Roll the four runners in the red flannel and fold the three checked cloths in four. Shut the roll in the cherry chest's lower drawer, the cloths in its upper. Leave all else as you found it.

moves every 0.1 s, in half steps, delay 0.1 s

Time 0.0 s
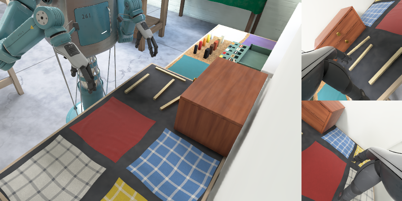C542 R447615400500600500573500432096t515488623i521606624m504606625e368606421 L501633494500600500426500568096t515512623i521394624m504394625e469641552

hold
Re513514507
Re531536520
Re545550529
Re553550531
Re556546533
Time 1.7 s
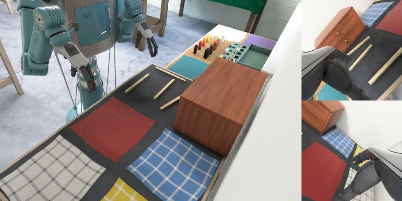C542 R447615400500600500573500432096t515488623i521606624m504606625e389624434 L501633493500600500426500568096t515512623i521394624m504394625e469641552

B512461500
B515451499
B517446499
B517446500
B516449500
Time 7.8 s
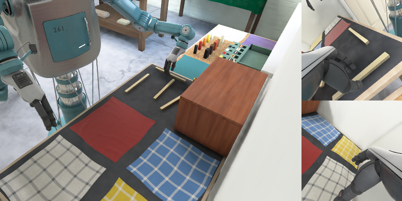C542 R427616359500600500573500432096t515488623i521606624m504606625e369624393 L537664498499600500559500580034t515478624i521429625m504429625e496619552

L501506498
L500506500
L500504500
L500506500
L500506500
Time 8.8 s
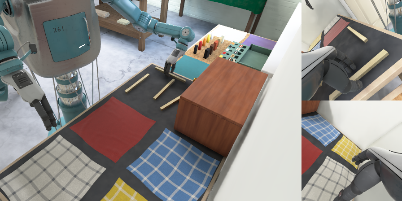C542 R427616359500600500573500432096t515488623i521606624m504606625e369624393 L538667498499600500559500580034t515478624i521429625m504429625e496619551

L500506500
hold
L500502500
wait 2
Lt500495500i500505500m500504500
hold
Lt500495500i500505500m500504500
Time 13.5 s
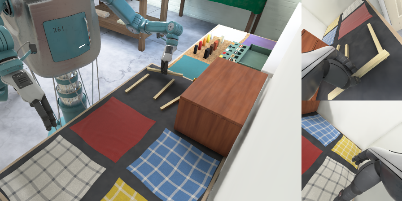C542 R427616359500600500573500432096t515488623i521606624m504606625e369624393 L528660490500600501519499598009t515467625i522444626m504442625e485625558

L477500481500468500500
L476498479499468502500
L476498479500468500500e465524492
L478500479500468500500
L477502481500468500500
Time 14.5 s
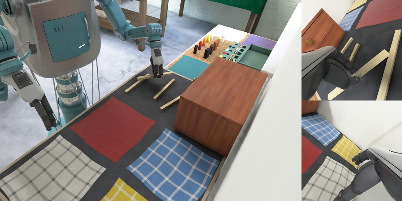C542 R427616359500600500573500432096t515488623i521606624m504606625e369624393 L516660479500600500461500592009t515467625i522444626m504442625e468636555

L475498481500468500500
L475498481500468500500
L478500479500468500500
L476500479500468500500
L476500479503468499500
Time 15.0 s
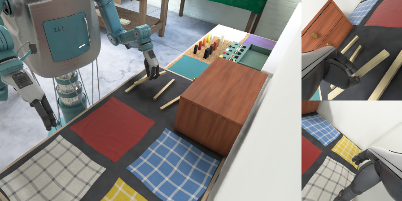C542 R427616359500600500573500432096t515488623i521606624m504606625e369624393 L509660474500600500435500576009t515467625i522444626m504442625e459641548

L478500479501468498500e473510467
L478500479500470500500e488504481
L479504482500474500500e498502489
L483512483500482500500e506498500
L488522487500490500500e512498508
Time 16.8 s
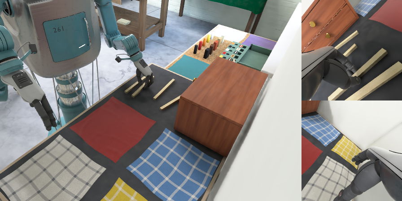C542 R427615359500600500573500432096t515488623i521606624m504606625e370624393 L502668467500600500416500554011t516469625i521443626m504443625e453643543

Lt500501500m500497500
Lt500502500i500497500m500497500
Lt500505499i500493499m500494500
Lt500503499
Lt500501499
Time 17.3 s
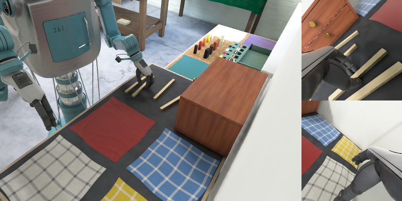C542 R427616359500600500573500432096t515488623i521606624m504606625e370624393 L502668467500600500416500554020t515472625i521437626m504437625e453643543

Lt500499500i500499500
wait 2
L500494500
L500488500
L500482500
L500480500
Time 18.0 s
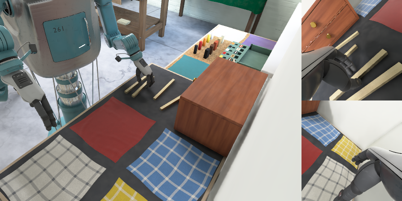C542 R427616359500600500573500432096t515488623i521606624m504606625e370624393 L502666467500600500416500554022t516472624i521435626m504435625e453643543

L500484500
hold
hold
hold
L499500502t500505500i500495500m500494500
Lt500511500i500489500m500489500
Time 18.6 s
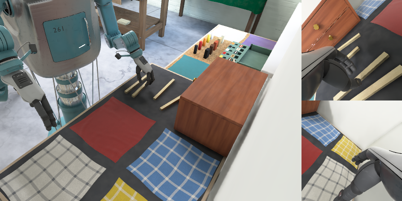C542 R427616359500600500573500432096t515488623i521606624m504606625e370624393 L502663467500600500416500554022t516472624i521435626m504435625e454643542

L497500503t500515500i500485500m500484500
L496500505t500517500i500483500m500483500
L494500504t500513500i500487500m500488500
L494500504
L494500504500502500500
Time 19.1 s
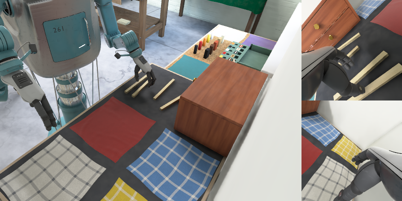C542 R427615359500600500573500432096t515488623i521606624m504606625e370624393 L501663468500600500416500554062t515491625i521414626m504414625e453643543

L494500504m500499500
L494500504
L494500504
L496500505500502500500
L496500505
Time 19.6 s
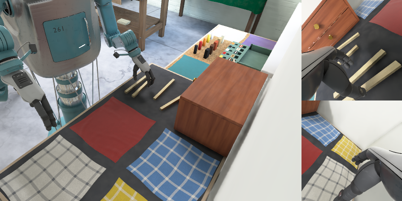C542 R427616359500600500573500432096t515488623i521606624m504606625e370624393 L499663469500600500416500555068t515495625i521411626m504412625e452643544

L494500506
L494500506
L494500504500502500500
L497502503
L497508501
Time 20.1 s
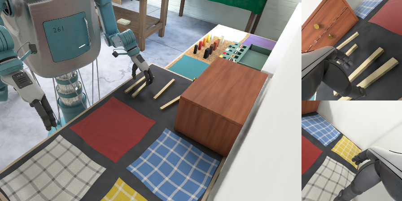C542 R427616359500600500573500432096t515488623i521606624m504606625e370624393 L498663470500600500417500556068t515495625i521411626m504412625e452643546

L497512501
L500514500
L500514500
L500512500
L500508500
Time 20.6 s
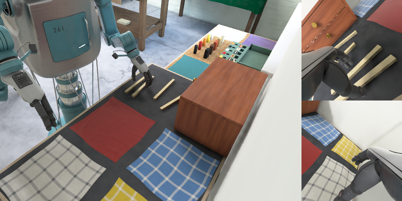C542 R427616359500600500573500432096t515488623i521606624m504606625e370624393 L498666470500600500417500556068t515495625i521411626m504412625e450642548

L500504500
hold
hold
Lt500498500i500501500m500503500
Lt500495500i500504500m500505500
Lm500505500
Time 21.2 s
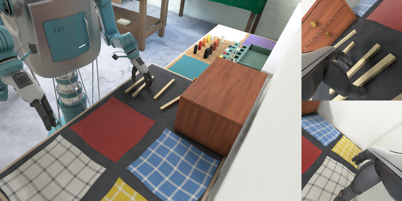C542 R427616359500600500573500432096t515488623i521606624m504606625e370624393 L497667470500600500417500556066t515494625i521412626m504413625e450642548

L500502500t500496500i500504500m500505500
Lt500496500i500504500m500505500
Lt500496500i500504500m500505500
Lt500496500i500504500m500505500
Lt500496500i500505500m500505500
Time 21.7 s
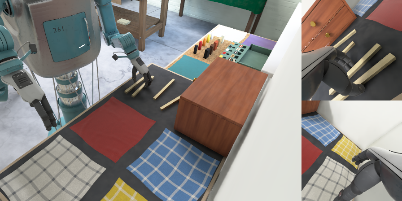C542 R427616359500600500573500432096t515488623i521606624m504606625e370624393 L497668470500600500417500556052t516487625i521419626m504421625e450642548

Lt500496500i500505500m500505500
Lt500496500i500505500m500505500
Lt499496500i500506500m500505500
Lt499496500i500506500m500505500
Lt500495500i500506500m500505500
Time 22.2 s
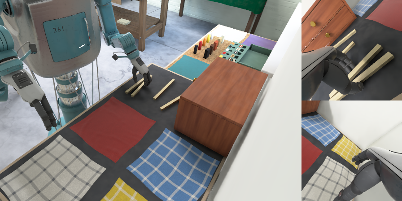C542 R427616359500600500573500432096t515488623i521606624m504606625e370624393 L497668470500600500417500556038t515482625i521427626m504429625e450642548

Lt500495500i501506500m500505500
Lt500495500i501506500m500505500
Lt500495500i500506500m500505500
Lt500495500i500506500m500506500
Lt500498499i500502499m500501499
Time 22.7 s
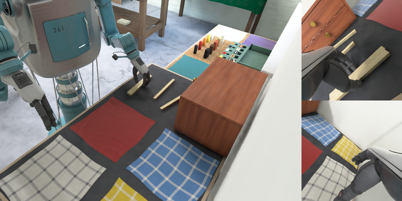C542 R427616359500600500573500432096t515488623i521606624m504606625e370624393 L497668470500600500417500556025t515476625i521435626m504436626e450642548

Lt500493498i500504498m500501498
Lt501488497i499506498m500502498
Lt501485497i499508498m500504499
Lm500505499
Lt501487497i500509497
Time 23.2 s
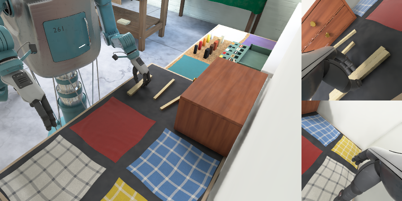C542 R427616359500600500573500432096t515488623i521606624m504606625e370624393 L497668470500600500417500556023t515474624i521436626m504436625e450642548

Li500510497
Lm500505498
hold
hold
Li499509497
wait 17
Lt500487497
hold
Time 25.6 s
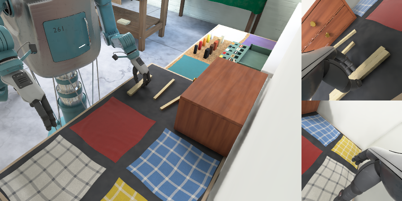C542 R427616359500600500573500432096t515488623i521606624m504606625e370624393 L497668470500600500417500556023t515475624i521436625m504437625e450642548

hold
Li500508498
hold
hold
hold
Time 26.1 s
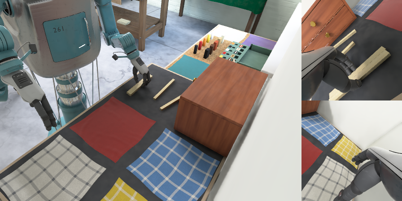C542 R427616359500600500573500432096t515488623i521606624m504606625e370624393 L497668470500600500417500556023t514475624i521436625m504436625e450642548

L500502500
hold
L500502500
hold
Lt501487496
hold
Lt501487497
L500502500
hold
Lt502486497
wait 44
L500498500
L500492500
L500482500i499509497
L500474500
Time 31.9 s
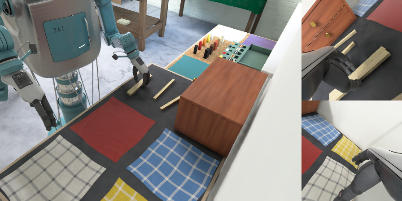C542 R427616359500600500573500432096t515488623i521606624m504606625e370624393 L497667470500600500417500556023t515475624i521436625m504437625e450642548

L499472497
L495474490
L487480470
L478486450500502500500e521502459
L470492434e537498456
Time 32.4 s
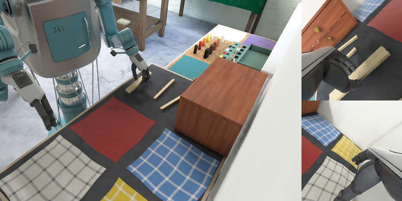C542 R427615359500600500573500432096t515488623i521606624m504606625e370624393 L495660466500600500417500556023t515475624i521437625m504437625e452643543

L467498427502502501500e545494450
L464498422e543492443
L463498419500502500500e541490438
L464500422e531490437
L464500422497502501500e509490433
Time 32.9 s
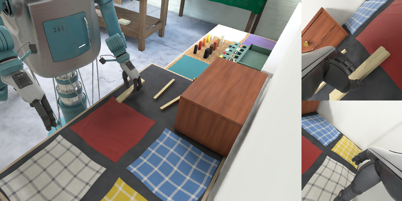C542 R427616359500600500573500432096t515488623i521606624m504606625e369623393 L486660446501600501418500558023t515475624i521437625m504437625e462641529

L464498422
L464498422499502502500
L464498422500502500500
L463498419500504500500e495478430
L462498421i500508498e513470433
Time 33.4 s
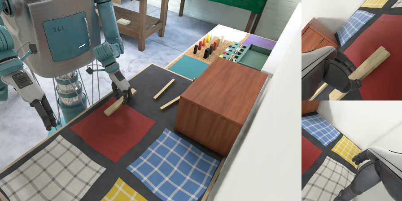C542 R427616359500600500573500432096t515488623i521606624m504606625e369623393 L476660425500600501419499559023t515475624i521437625m504437625e460638509

L463498423e521464435
L468502429498502499500e519462439
L473506439t501487497i500509497e518464449
L479514457e515472465
L486520474e512480479
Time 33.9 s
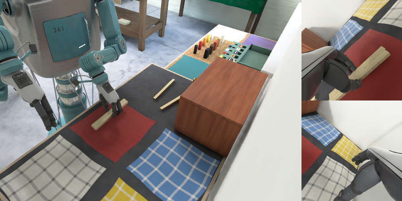C542 R427616359500600500573500432096t515488623i521606624m504606625e369624393 L468661407501600501420500560023t515475624i521437625m504437625e464629492

L490522486e510488491
L494520492e508494496
L499516497e509496499
L500514500e510496501
L500510500e510496501
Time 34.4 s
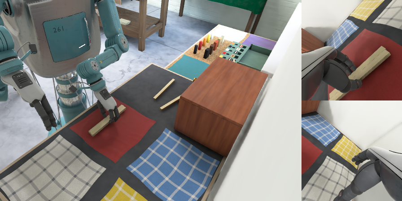C542 R427616359500600500573500432096t515488623i521606624m504606625e370624393 L466666404500600500420500560023t515475624i521437625m504437625e466626489

L500506500e509496499
L500504500e506496500
hold
hold
hold
hold
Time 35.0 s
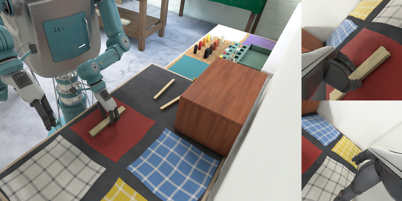C542 R427616359500600500573500432096t515488623i521606624m504606625e369623393 L466667403500600500420500560023t515475624i521437625m504437625e468625489

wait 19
Lt500487497
hold
hold
hold
Lt501486497
hold
Lt501488497i500507498
Lt500495499i500503499m500502499
Lt500501500i500499500m500499500
Lt500501500i500499500
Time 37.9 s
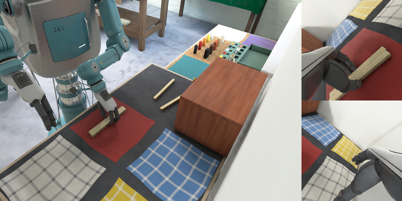C542 R427616359500600500573500432096t515488623i521606624m504606625e369623393 L466667404500600500420500560024t514475624i522437625m504436625e468625489

Lt500501500i500498500m500498500
Lt500502500i500498500m500498500
Lt500504500i500496500m500496500
hold
Lt501500500i500496500m500496500
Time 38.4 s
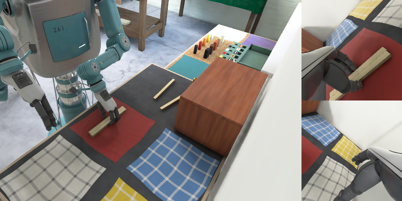C542 R427616359500600500573500432096t515488623i521606624m504606625e369623393 L466667404500600500420500560030t514478624i522433625m504433625e468625489

Lm500497500
Lt501498500
hold
hold
L500496500
L500492500e511494498
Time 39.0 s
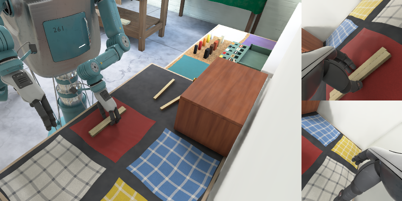C542 R427616359500600500573500432096t515488623i521606624m504606625e369623393 L466667404500600500420500560034t515478624i522429625m504429625e468625489

L500482500e522486493
L502474501e527478490
L504468501e531474492
L509468505e536474496
L532478518500504500500e548476513
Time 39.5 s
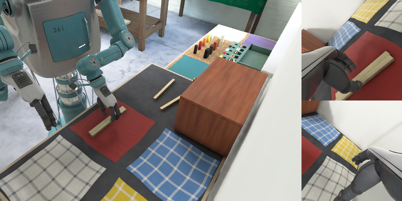C542 R427615359500600500573500432096t515488623i521606624m504606625e370624393 L467661404500600500420500560034t515478624i522429625m504429625e474621487

L556486528499506502500e558486533
L573494539501506503500e559494549
L581498541502506501500e555496555
L583496542500506500500e547498559
L582496544500506500500e542500561
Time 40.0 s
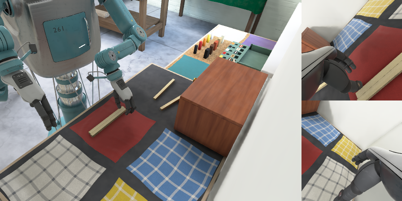C542 R427615358500600500573500432096t515488623i521606624m504606625e370624393 L484658412500600500423500564034t515478624i522429625m504429625e488617496

L584498545500508500500
L585500543500508500500
L583498542500506500500
L582498544500506500500
L582498544500506500500
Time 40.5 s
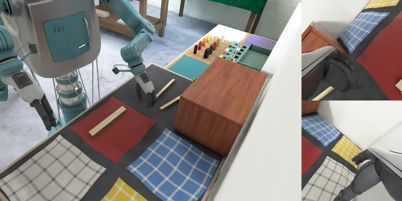C542 R427615359500600500573500432096t515488623i521606624m504606625e370624393 L506658424500600500428500569034t515478624i522429625m504429625e498615512

L584498545500506500500e531474551
L583496542500506500500
L583498542500506500500
L575502539500506500500
L566504534
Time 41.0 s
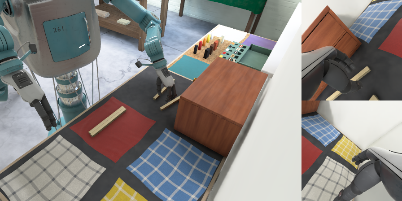C542 R427616359500600500573500432096t515488623i521606624m504606625e369624393 L528657435500600500432500573034t515478624i522429625m504429625e506610526

L552512527500502500500
L541518521
L531522515
L524522511
L513522507
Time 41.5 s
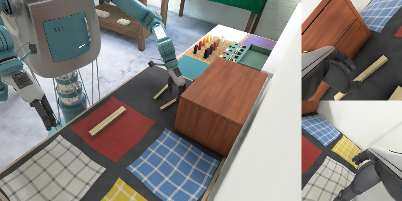C542 R427616359500600500573500432096t515488623i521606624m504606625e369624393 L539661441500600500433500574034t515478624i522429625m504429625e507608530

L504522501
L500522500
L500520500
L500516500
L501512498
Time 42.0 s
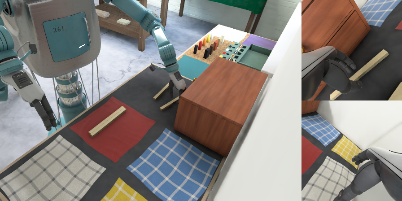C542 R427615359500600500573500432096t515488623i521606624m504606625e369624393 L541667442500600500433500574034t515478624i522429625m504429625e506609530

hold
L500502500
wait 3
Lt500498500i499502500m500502500
Lt500495500i499505500m500505500
Lt500495500i500505500m500505500
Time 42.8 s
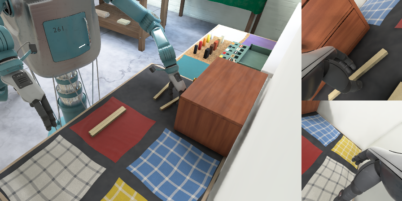C542 R427616359500600500573500432096t515488623i521606624m504606625e369624393 L541668442500600500433500574032t515477624i521430625m504430625e506610530

Lt500495500i500505500m500505500
Lt500495500i500505500m500505500
Lt500496500i500505500m500505500
Lt500496500i500505500m500505500
Lt500496500i500505500m500505500
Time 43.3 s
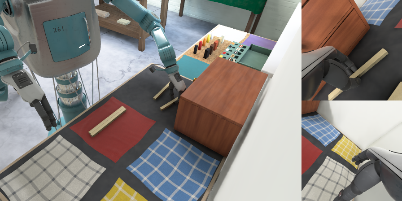C542 R427616359500600500573500432096t515488623i521606624m504606625e369624393 L541668442500600500433500574016t515470624i521438625m504438625e506610530

Lt500496500i500505500m500505500
Lt499500500i500506500m500506500
Lt500495499i500503499m500502499
Lt501488496i500506497m500502498
Lt502481494i499508496m500503497
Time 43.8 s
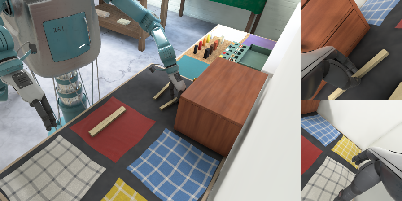C542 R427616359500600500573500432096t515488623i521606624m504606625e369624393 L541668442500600500433500574011t515469625i521443626m504443626e506610530

Lt501483494
Li499511496m500506498
hold
hold
L500496500
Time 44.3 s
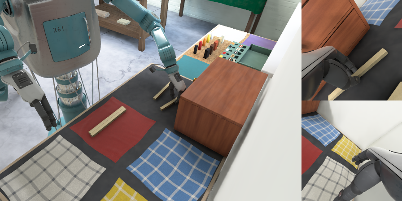C542 R427616359500600500573500432096t515488623i521606624m504606625e369624393 L541668442500600500433500574009t515466624i521442625m503442626e506610530

L499492502
L499488502
L499484504
L497484509500496500500
L496488518500492500500
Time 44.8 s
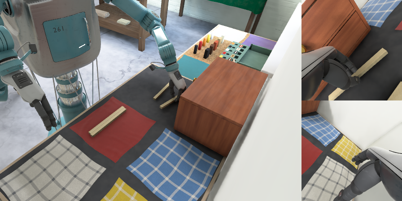C542 R427616359500600500573500432096t515488623i521606624m504606625e369624393 L541665442500600500433500574009t515466624i521442625m503442626e506609531

L494494528500488500500
L494498536500484500500e501496532
L492498540500480500500
L492500540500480500500
L493502538500482500500
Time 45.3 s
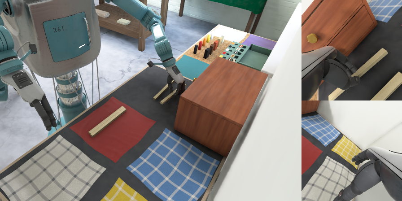C542 R427616359500600500573500432096t515488623i521606624m504606625e369624393 L539664451500600500423500564009t515466624i521442625m503442626e506609538

L494504534502484501500
L496506524502488501500
L497512514500494500500
L498514506
L499514502
